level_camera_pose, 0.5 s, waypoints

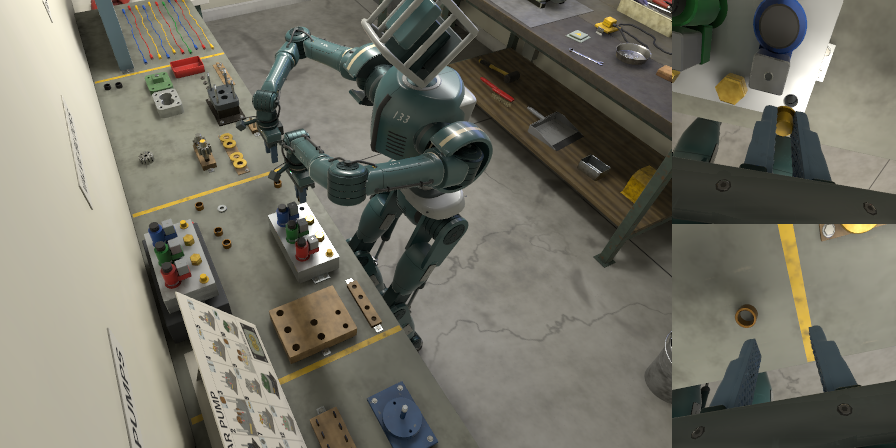R -207 1058 1240, 0 100 0, -43 0 90, 45. L -98 1043 1027, 1 100 -1, -46 2 89, 14. Base. Camera 1160, 1 75 66, 100 -1 0
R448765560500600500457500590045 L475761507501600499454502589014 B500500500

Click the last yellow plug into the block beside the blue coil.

R448765560500600501457500590045 L475769509500600499454501589000
